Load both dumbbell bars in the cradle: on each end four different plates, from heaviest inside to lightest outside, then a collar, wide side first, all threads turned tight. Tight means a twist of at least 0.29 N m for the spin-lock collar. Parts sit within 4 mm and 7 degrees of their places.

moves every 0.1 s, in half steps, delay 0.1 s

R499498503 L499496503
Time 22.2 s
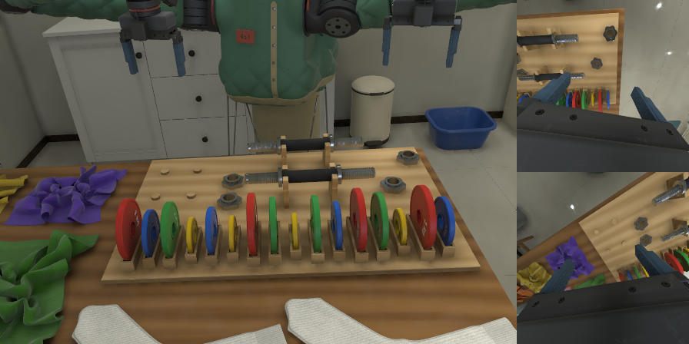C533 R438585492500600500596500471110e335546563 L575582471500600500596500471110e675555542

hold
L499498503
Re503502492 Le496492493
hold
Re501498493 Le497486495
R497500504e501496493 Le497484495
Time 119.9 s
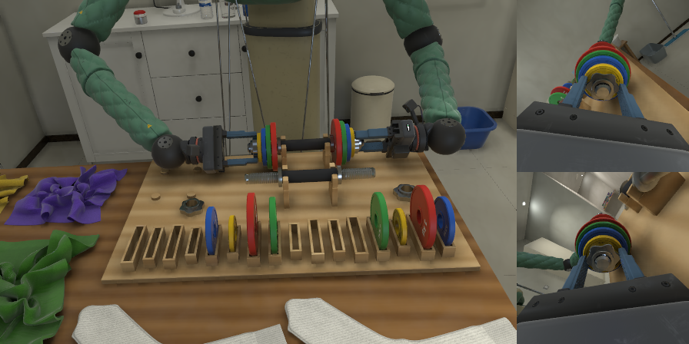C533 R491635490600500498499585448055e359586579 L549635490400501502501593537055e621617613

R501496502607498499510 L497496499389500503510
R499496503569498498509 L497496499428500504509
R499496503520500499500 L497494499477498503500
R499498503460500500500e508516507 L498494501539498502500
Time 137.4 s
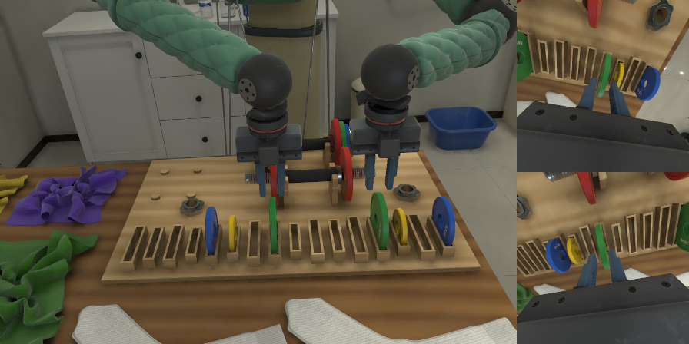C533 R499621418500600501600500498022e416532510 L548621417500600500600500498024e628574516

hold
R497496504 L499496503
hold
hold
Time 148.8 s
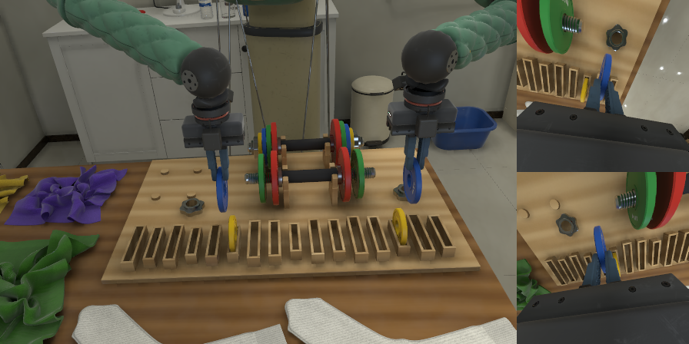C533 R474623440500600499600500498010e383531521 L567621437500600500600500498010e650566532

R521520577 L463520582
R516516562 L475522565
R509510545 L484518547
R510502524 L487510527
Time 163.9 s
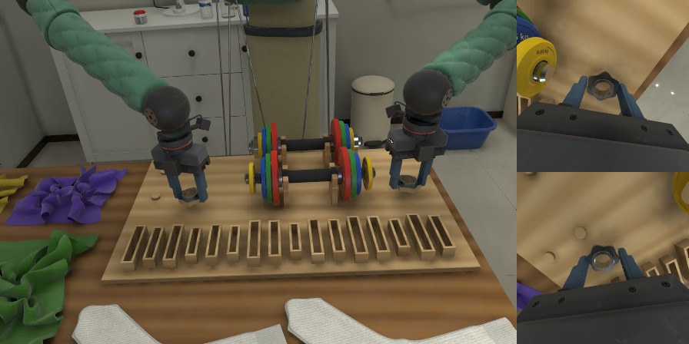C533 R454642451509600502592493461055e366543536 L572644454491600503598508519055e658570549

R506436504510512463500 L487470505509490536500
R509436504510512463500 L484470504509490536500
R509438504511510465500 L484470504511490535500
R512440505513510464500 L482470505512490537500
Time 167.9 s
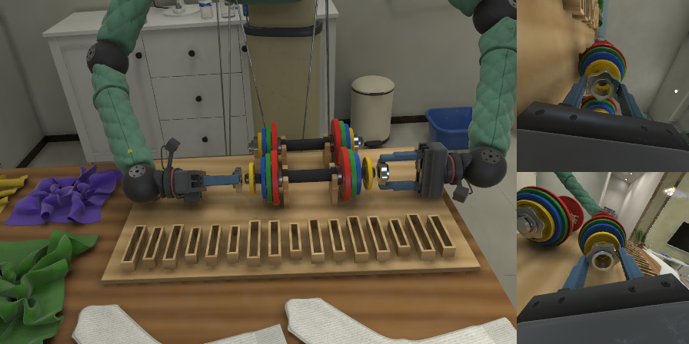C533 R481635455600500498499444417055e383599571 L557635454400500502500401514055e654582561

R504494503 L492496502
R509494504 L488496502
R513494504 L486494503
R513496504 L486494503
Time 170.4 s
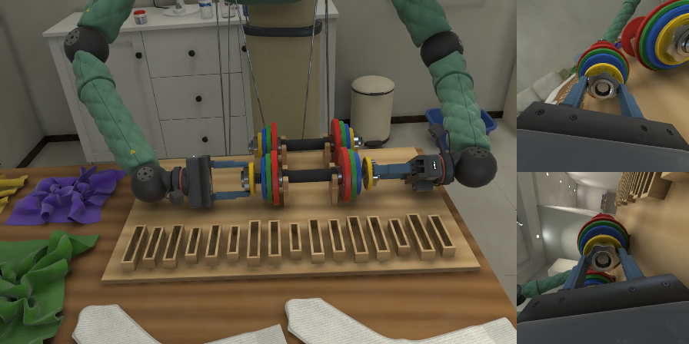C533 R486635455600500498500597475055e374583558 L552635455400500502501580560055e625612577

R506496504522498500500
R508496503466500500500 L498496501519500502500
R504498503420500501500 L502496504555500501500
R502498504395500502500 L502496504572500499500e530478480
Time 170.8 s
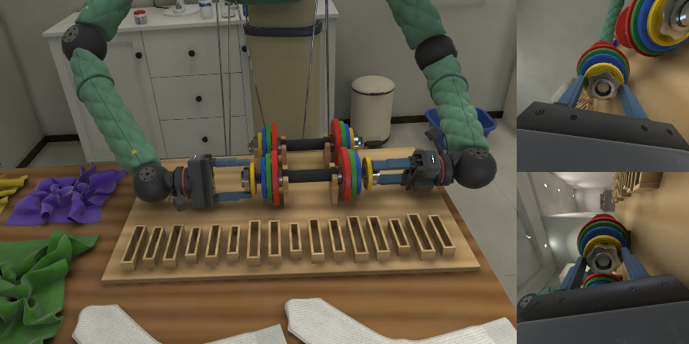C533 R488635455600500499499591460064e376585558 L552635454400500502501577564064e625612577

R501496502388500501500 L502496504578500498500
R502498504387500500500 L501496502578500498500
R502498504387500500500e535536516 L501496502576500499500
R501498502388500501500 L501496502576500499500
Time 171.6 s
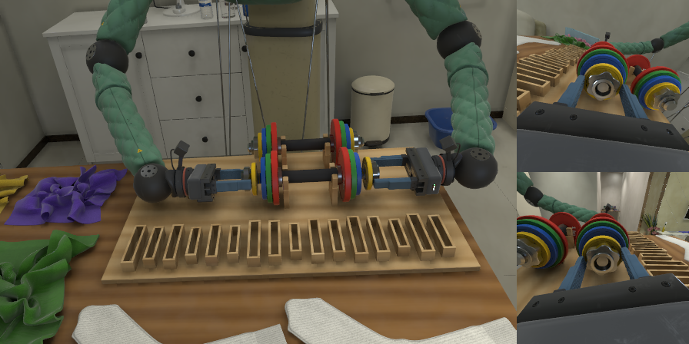C533 R488635455600500499499455411064e385599568 L553635454400500502502476597064e639601572

R499498503394500500479 L499498503571500497479e523472475
R499496503428500501500 L499496503549500499500
R499496503473500500500 L501496502518500500500
R498496501535500498500 L497498504462500500500
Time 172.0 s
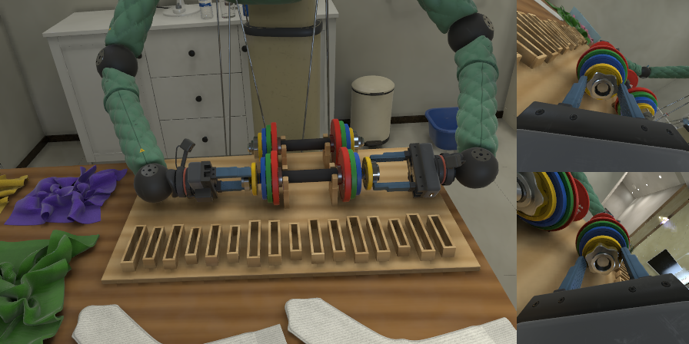C533 R488635456600500498499417444064e389603571 L553635454400500502502444583055e643597569

R498496501582500498500 L497498504415500501500
R499496503607500499500e483470471 L497498504388500501500
R499496503610500500500 L496498502384500501500
R499498503612500499500 L496498502382500502500e446542510
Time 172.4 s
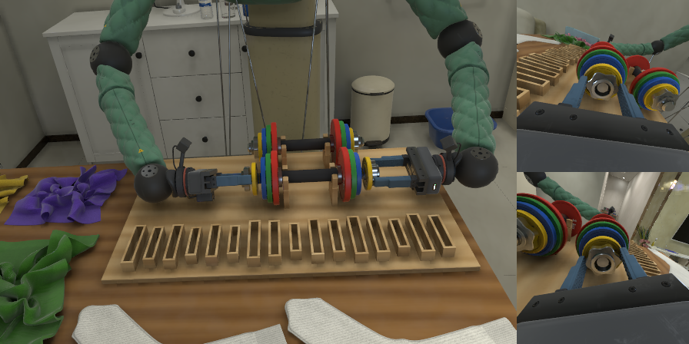C533 R488635456600500498498470405055e384598567 L553635455400500502502510599055e635605574

R499498503612500499500 L496498502382500502500
R499498503612500499500 L496498502384500501500
R499498503613500500500e487462466 L496498500382500502500
R499498503612500499500 L496498500382500502500
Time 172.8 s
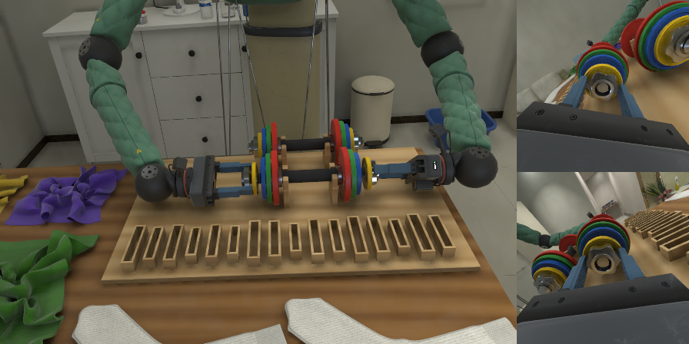C533 R488635455600500498498539408055e381594564 L553635455400500502502573568055e628610576

R499498503612498499500 L497498499382498502500
R499496503610498500500e491462462 L497496499384498501500
R499496503607498499510 L497496499386498502510
R499496503572498499509 L497496499425498503509
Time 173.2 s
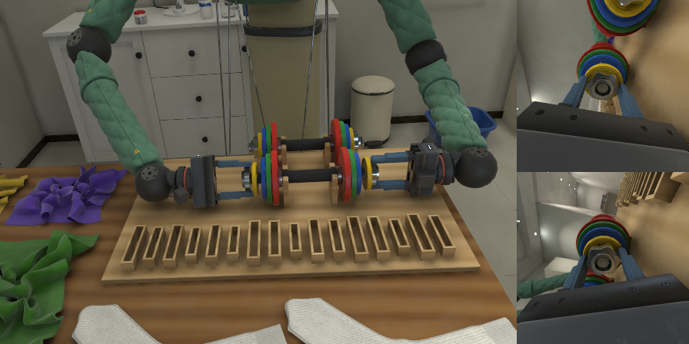C533 R488635455600500498499596473055e376584557 L552635455400500502500598482055e615618579

R500496504527498500500 L497494499471498501500
R497496504466498500500 L498494501534498500500e513492486
R497496504417500500500 L499496503583500500500
R497498504393500501500 L500496504607500499500
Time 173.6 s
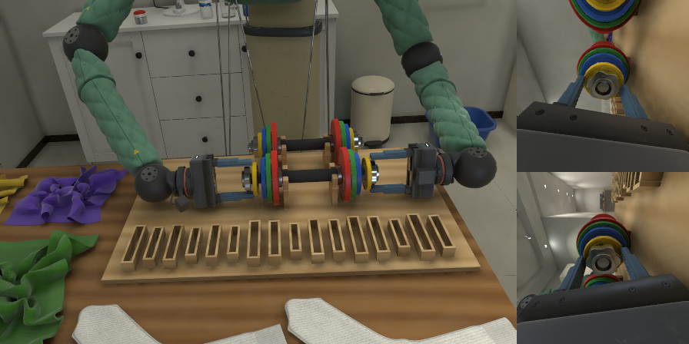C533 R488635455600500498500591459064e376585559 L552635454400500502500600497064e617617579

R497498504388500501500e529534517 L499496503614500500500
R497496504386500500500 L499496503616500499500
R499496503387500500500 L499496503616500499500
R501498502390500500500 L499496503614500498500e544468475
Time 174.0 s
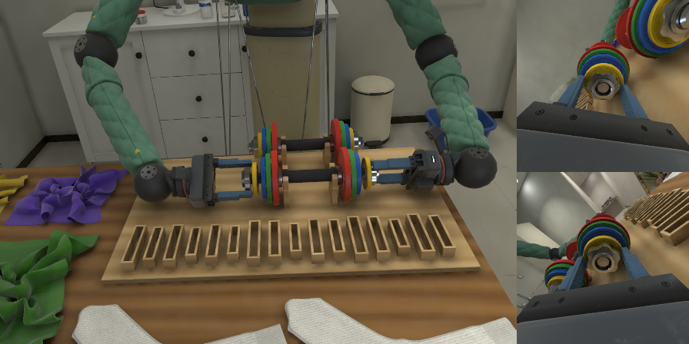C533 R488635456600500499499533406064e381593564 L552635455400500502501570572064e626611577

R498496501388500501500 L499496503614500500500
R499496503388500501500e531526511 L500496500614500498500
R499496503388500501500 L499496503616500499500
R499496503387500500500 L501496502614498498500
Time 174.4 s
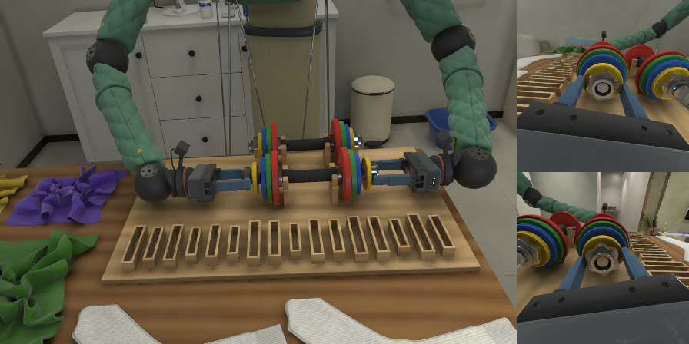C533 R488635455600500499499455411064e385599568 L552635454400500502502494600064e636604573

R499498503392500500479 L499498503609498498479e537460467
R499498503430500500500 L499496503572500499500
R499496503473500500500 L499496503527500500500
R499496503534500500500 L497498504464500500500
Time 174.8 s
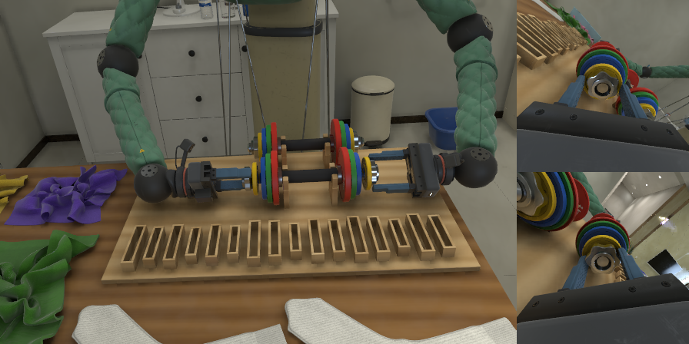C533 R488635455600500499499417444055e389603571 L552635454400500502502445583055e643598570

R499496503582500498500e487476475 L497498504417500500500
R501496502607500499500 L497498504391500502500
R499496503610500500500 L496498502386500500500
R499496503610500500500 L496498502384500501500
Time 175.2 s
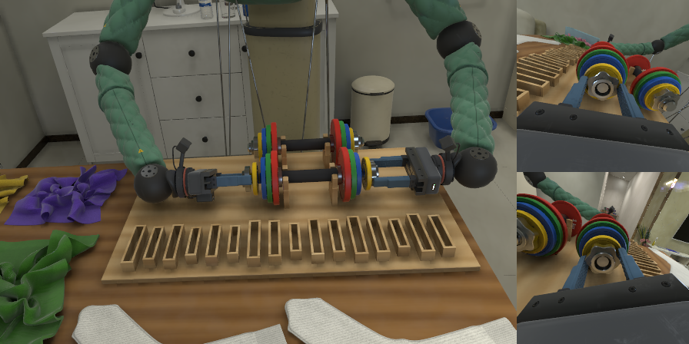C533 R488635455600500498498461408055e386599569 L552635454400500502502500600055e637603573

R499496503612500499500 L496498502382500502500e445538506
R501496502610500500500 L496498502384500501500
R501496502610500500500e486464464 L496496502384500501500
R501496502612500499500 L496496502384500501500
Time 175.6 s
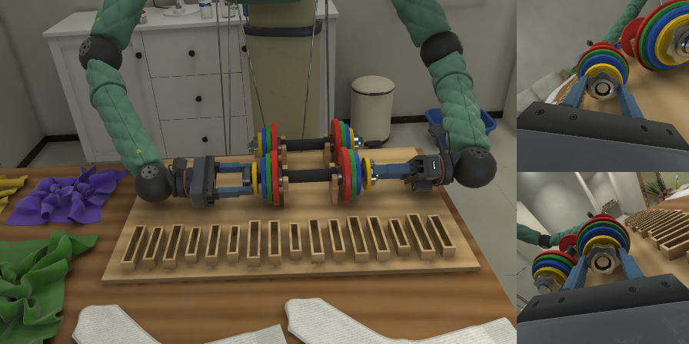C533 R488635455600500498499549413055e380592563 L552635455400500502501581559055e625612577

R501496502610500500500 L496496500384500501500
R501496502610500500500 L496496500384500501500
R501496502607500499500e494462463 L496496500386500502500
R499496503572500499500 L498496501425500503500
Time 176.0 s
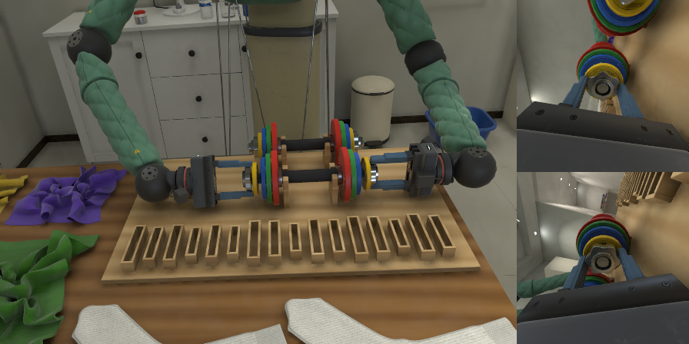C533 R488635455600500498499594465055e377586559 L552635455400500502500600491055e617617579

L498496501467500501500
hold
L498494501
R499496503500498500510 L498494501501500502510
R499496503500498500509 L498494501498500501509
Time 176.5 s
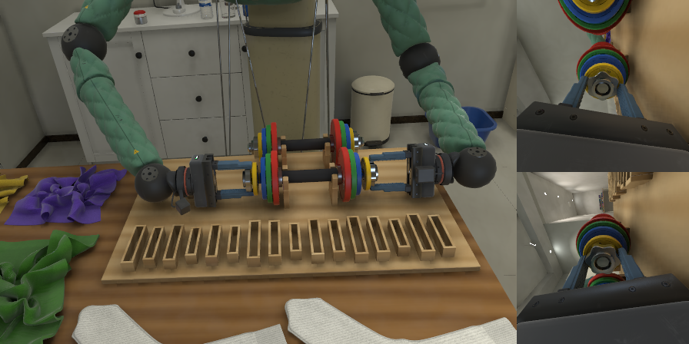C533 R488635455600500498500599486055e375583556 L552635455400501502500595468055e613619579

R499496503496500500500 L498494501503500501500
R499498503462500500500 L498496501541500501500
R497498504420500501500 L499498503583498500500e530482484
R497498504394500500500 L499498503606500500500
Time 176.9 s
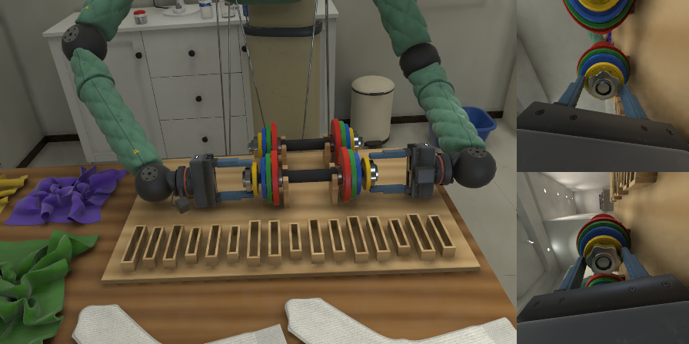C533 R488635455600500498500595469064e376585558 L551635454400500502500599487064e616617579

R496496502386500500500 L500496504614500500500
R499496503388500501500 L499496503614500500500
R499496503388500501500e530532514 L501496502616500499500
R499498503388500501500 L498496501616500499500
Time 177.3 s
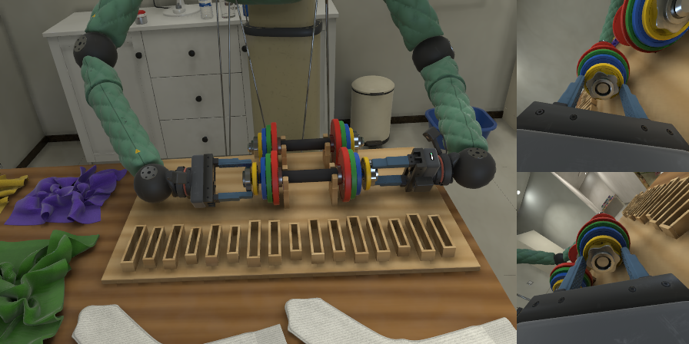C533 R488635455600500498498542409064e380593564 L552635455400499502501577564064e626612577

R498496501390500500500 L499496503614500498500e544464473
R499498503389500499500 L499496503614500498500
R499496503387500500500 L501496502614500498500
R500496504388500501500e534526509 L499496503616500499500
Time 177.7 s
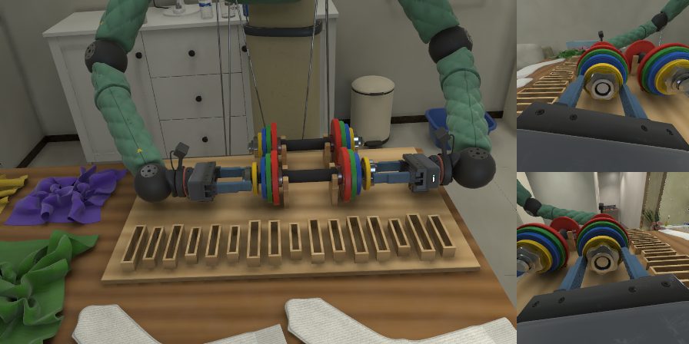C533 R488635455600500499499465406064e386600569 L552635455400500502502505600064e636604573

R499496503393500501479 L499496503610500500479
R498498501430500500500 L499496503572500499500
R499498503473500500500 L499496503527500500500
R499494503533500499500 L499496503464500500500
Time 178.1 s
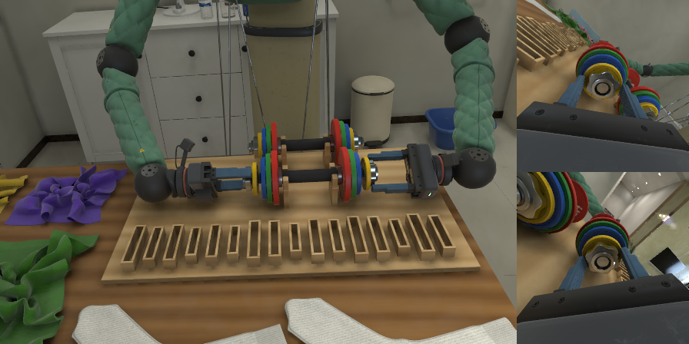C533 R488635455600500499499417444055e389603571 L552635454400500502502444583055e642599570

R499496503582500498500e487478475 L498496501415500501500e463532506
R499496503607500499500 L496496502390500500500
R499496503612500499500 L496496502386500500500
R499496503614500500500 L496496502382500502500
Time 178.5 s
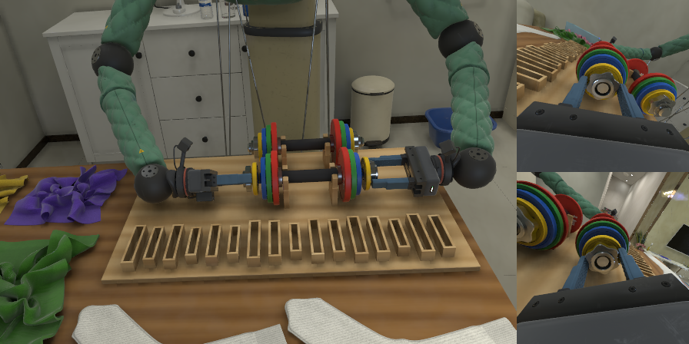C533 R488635455600500498498460408055e385598568 L552635455400500502502500600055e634605574

R499496503612500499500e485466467 L496496502385500503500
R499496503612500499500 L496496502385500503500
R499496503612500499500 L496496502384500501500
R499496503612500499500 L496496502382500502500e447530498
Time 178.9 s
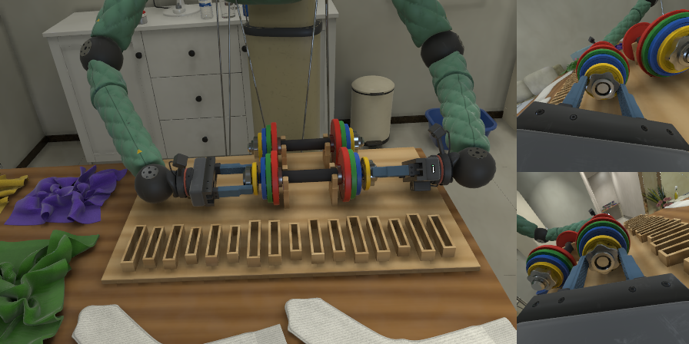C533 R488635455600500498498539408055e380592563 L551635455400500502502573568055e624613577

R499496503610500500500 L498496501382500502500
R499496503612498499500e491460462 L498496501382500502500
R499496503606498500510 L498496501391500502510
R498496501574498500509 L498496501422500502509
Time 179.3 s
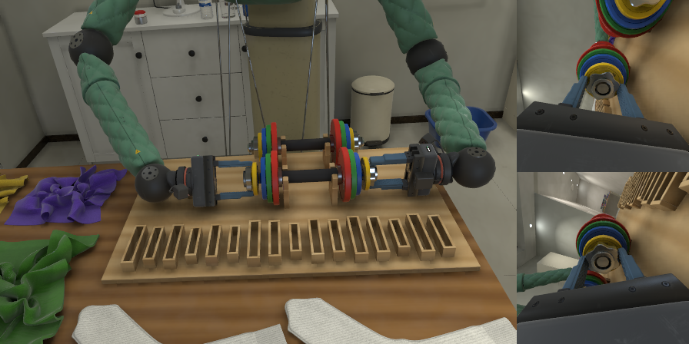C533 R489635456600500498499593464055e376584558 L551635455400501502500600491055e615618579

R498496501527498500500 L498496501471500501500
R497496504466500500500 L499496503534500500500
R497498504417500500500 L497496504585500499500
R496498505393500501500 L499496503610500500500
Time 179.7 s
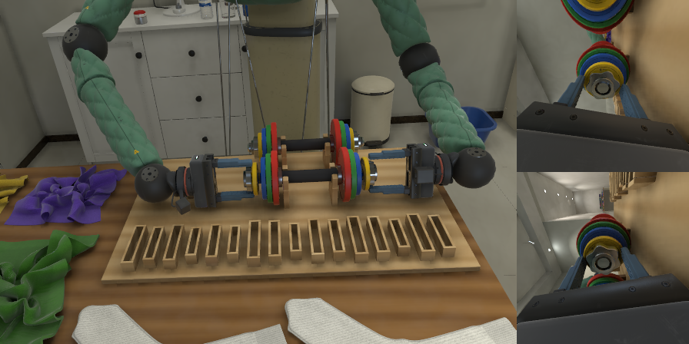C533 R489635455600500498500597477064e376584557 L551635454400500502500598478064e614618579

R497496504388500501500e529532517 L499496503613500500500e542474481
R499496503388500501500 L499496503614500500500
R501496502390500500500 L499496503614500498500
R499498503390500500500 L499496503614500498500
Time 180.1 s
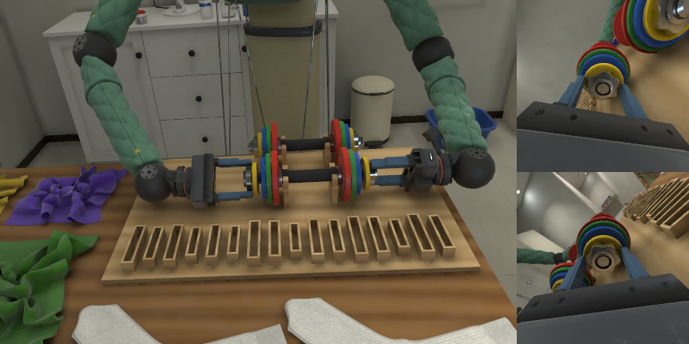C533 R488635455600500498499551414064e379591563 L551635455400500502501583556064e623613577

R499498503390500500500e533530512 L501496502614500498500
R499498503388500501500 L499496503614500500500
R499496503388500501500 L498496501614500498500e541462470
R499496503388500501500 L499496503614500498500
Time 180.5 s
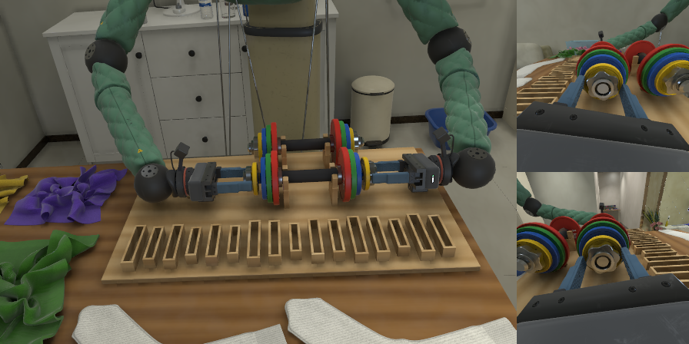C533 R488635455600500498499465406064e386599569 L551635455400499502502505600064e635604573

R499496503392500500479 L501496502609500498479
R499498503429500498500 L499498503573498498500
R498496501475500499500 L499496503524498499500
R498496501534500500500 L497496504464500500500
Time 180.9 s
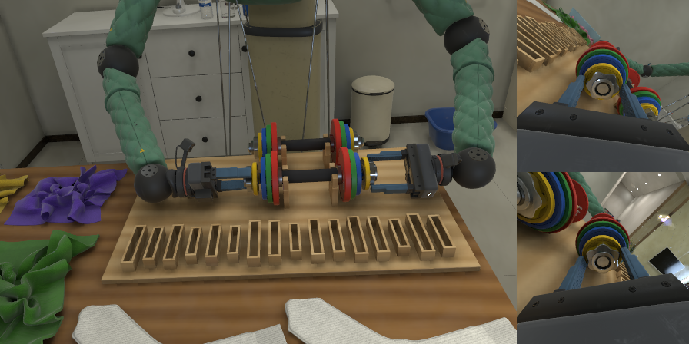C533 R488635455600500498499417444064e390603571 L551635454400500502501444583055e641599570

R499496503583500500500e484474474 L497496504415500501500
R499496503605500498500 L497496504391500502500
R499496503612500499500 L496496502382500502500e447542507
R499496503610500500500 L496496502384500501500
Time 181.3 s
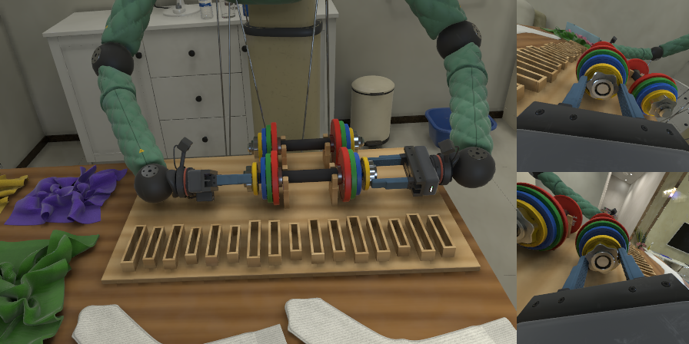C533 R488635455600500498498452412055e386600569 L551635454400500502502490599055e636604573

R499496503612500499500 L496496502382500502500
R499496503610500500500e487464466 L496496502384500501500
R499496503612500499500 L496496502384500501500
R499496503614500498500 L496496502382500502500
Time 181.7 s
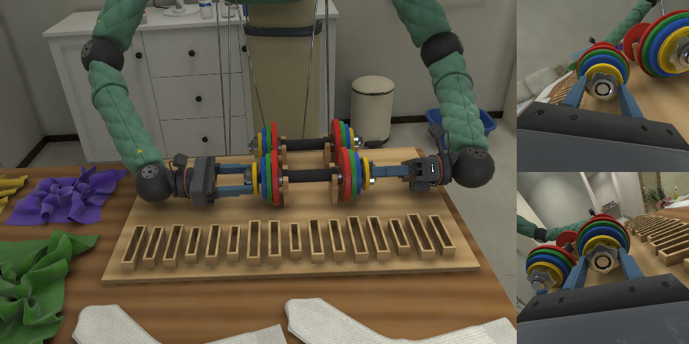C533 R488635455600500498498529404055e381594565 L551635455400500502501566575055e626611577

R499496503610500500500 L496496502384500501500
R499496503609498498500e491462462 L496496502386500500500
R499496503607498499500 L498496501388500501500
R498496501572498499500 L498496501424500501500
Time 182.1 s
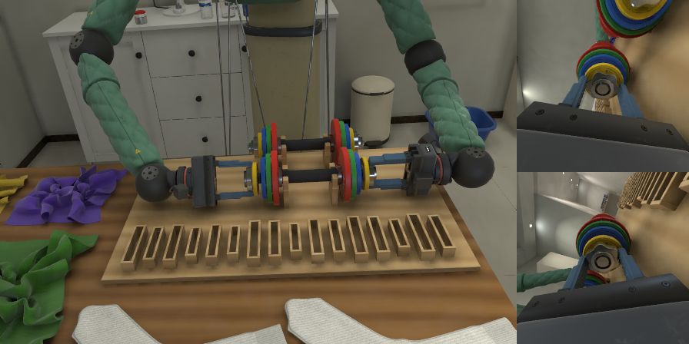C533 R489635456600500498499593464055e376584558 L551635455400500502500600491055e614619579

R498496501529498499500 L498496501469500500500
hold
R498496501500500500500
hold
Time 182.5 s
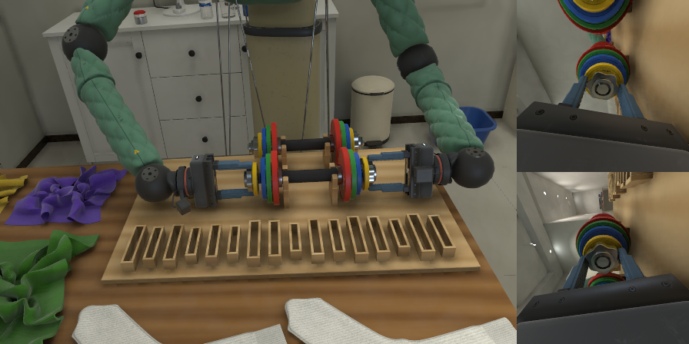C533 R489635456600500498500599486055e376583557 L551635455400500502500595469055e612620580

hold
R499496503500500500500
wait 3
R499496503500500500510 L498494501498500501510
R498496501493500499509 L498494501504500500509
R496496502455500501500 L498496501545500499500
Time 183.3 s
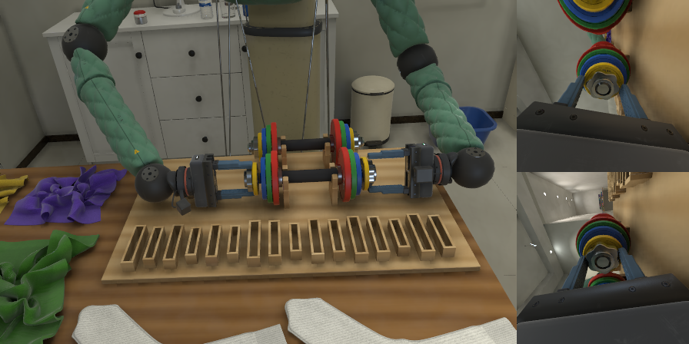C533 R489635455600500498500599485065e376583557 L551635454400500502499595469064e612619579

R497498504415500501500 L499498503588500500500
R497496504390500500500 L499498503612500499500
R499496503388500501500e529536517 L500496504614500498500
R499498503388500501500 L499496503616500499500
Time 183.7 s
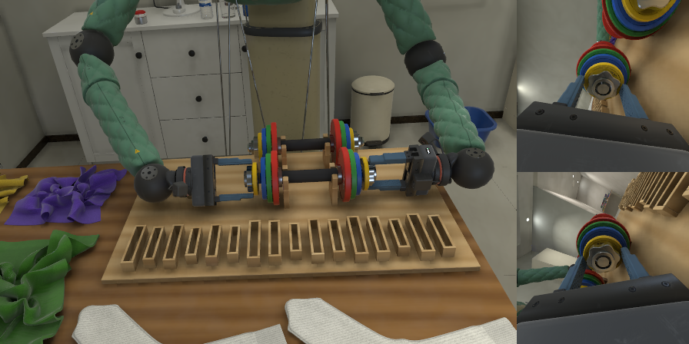C533 R488635455600500498499574433064e378588560 L551635454400500502501596529064e617617579

R499496503387500500500 L499496503616500499500
R499498503389500499500e535532516 L499496503614500500500e544468475
R498496501390500500500 L499496503612500499500
R498496501388500501500 L500496500614500498500
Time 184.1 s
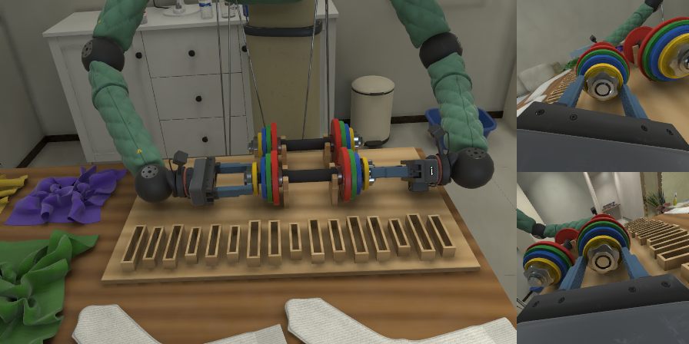C533 R488635455600500499499491400064e383596566 L551635455400500502502532595064e630609575

R500498504390500500500 L498496501612500499500
R499496503388500501500 L499496503614500500500
R499498503394500500479e533522508 L499496503609500498479
R499496503433500501500 L499496503569500498500
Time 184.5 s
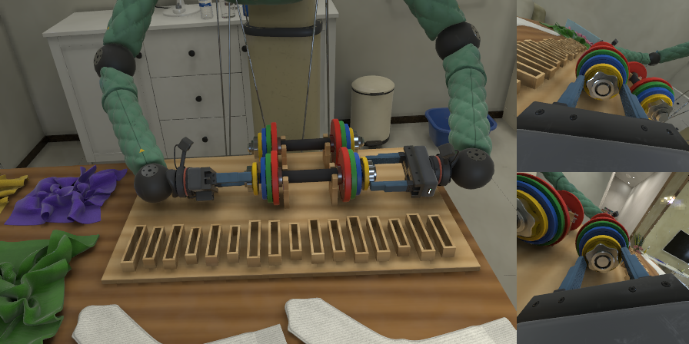C533 R488635455600500499499424435064e389602571 L551635454400500502502455589064e638602571

R499496503479500499500 L499496503521500498500
R498494501539500498500 L497498504460500500500e481514498
R499496503585500499500 L497498504411500501500
R499496503607500499500 L497498504388498501500
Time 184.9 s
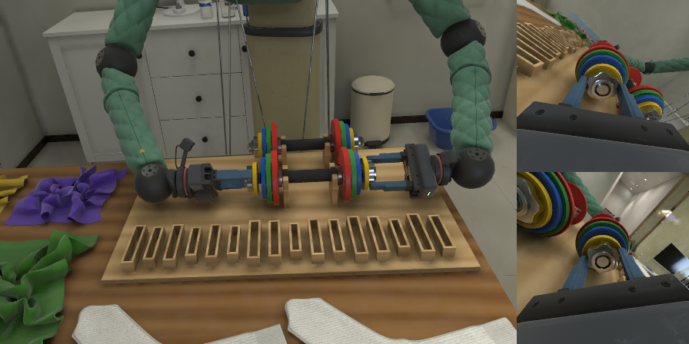C533 R488635455600500499499437422055e387601570 L551635454400500502502472596055e637603572

R499496503612500499500e484470470 L497498504384500501500
R499496503612500499500 L496498502384500501500
R499496503609500498500 L496498502386500502500
R499496503610500500500e486466469 L498498501384500501500
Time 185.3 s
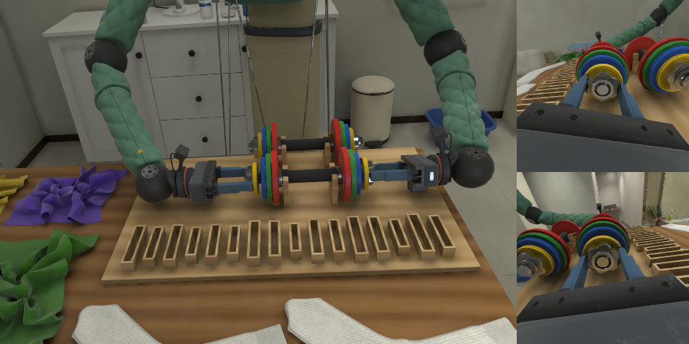C533 R488635455600500499499512401055e383596566 L551635455400500502502551586055e627611576

R499496503612500499500 L498498501382500502500
R499496503612500499500 L498498501384500501500
R499496503612500499500e489462465 L498496501384498501500e451526496
R499496503610500500500 L497496499385498503500
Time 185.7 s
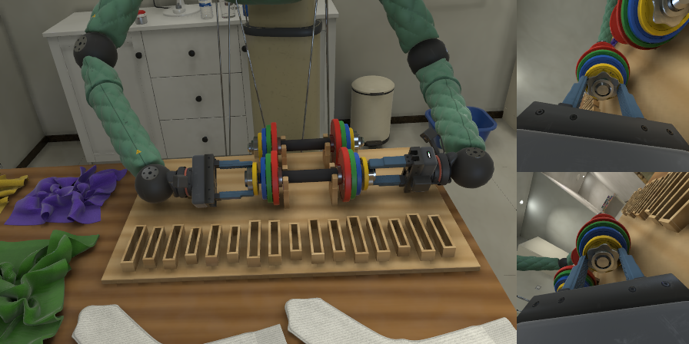C533 R489635455600499498499581441055e378588560 L551635455400500502501598519055e617617579

R499496503601498500510 L497496499391500502510
R499496503565498500509 L498496501431498502509
R499496503519500502500 L498494501480498501500
R499496503461500502500 L496496502538500500500
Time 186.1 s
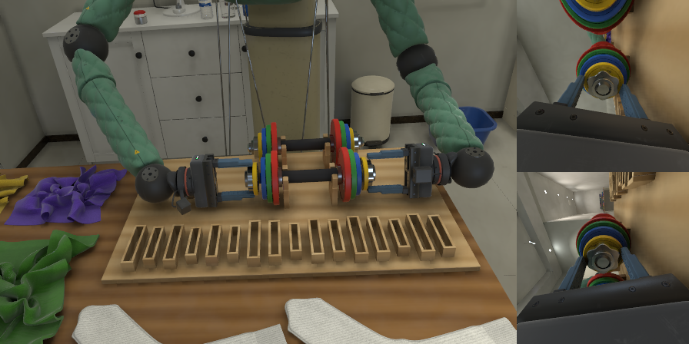C533 R489635455600500498500599485064e376583557 L550635455400500502500595470064e611620580

R499496503415500501500 L499496503586500501500
R499498503394500500500 L499496503608500500500
R499498503387500500500e531536516 L501496502616500499500
R499498503390500500500 L499496503614500498500e545472479
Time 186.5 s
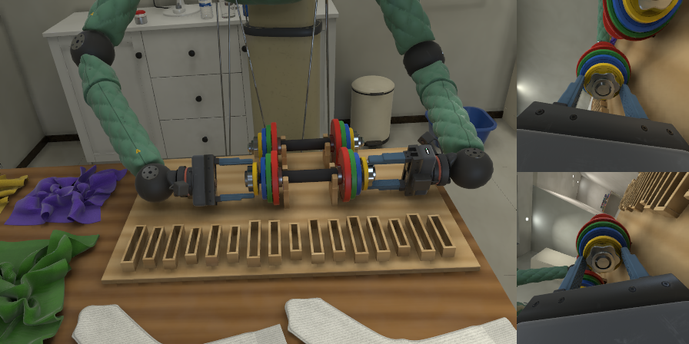C533 R489635455600500498499573432064e378589561 L550635454400499502500595530064e616617579

R499496503390500500500 L499498503614500498500
R499498503388500501500 L499496503614500500500
R499496503388500501500 L499496503614500500500
R499496503390500500500 L499496503614500498500
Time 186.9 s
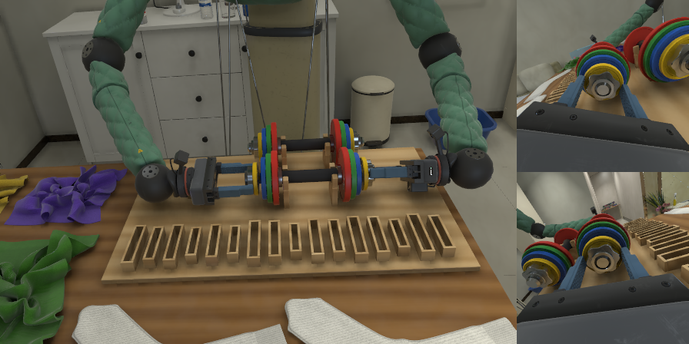C533 R489635455600500498498492400064e384597567 L550635455400499502502533595064e628610576

R499498503390500500500e534526509 L501496502614500498500e545462470
R499496503388500501500 L499496503612500499500
R498496501397500501479 L499496503605500498479
R499496503430500500500 L499496503571500497500
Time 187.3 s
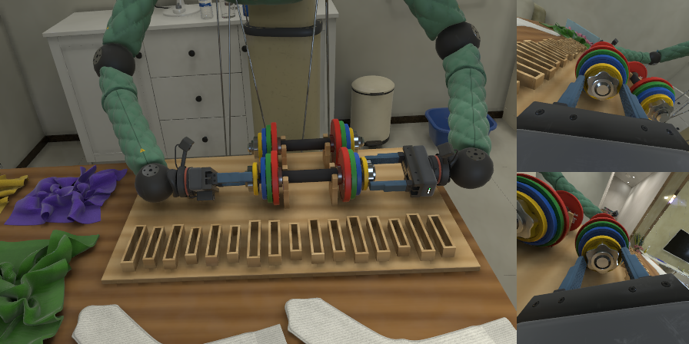C533 R489635455600500498499423436064e389603571 L550635454400500502502454589064e638602571

R499498503479500499500 L499496503520500499500
R499496503540500500500 L499496503460500500500
R499496503587500498500 L499496503411500501500
R499496503607500499500e482470469 L498496501388500501500
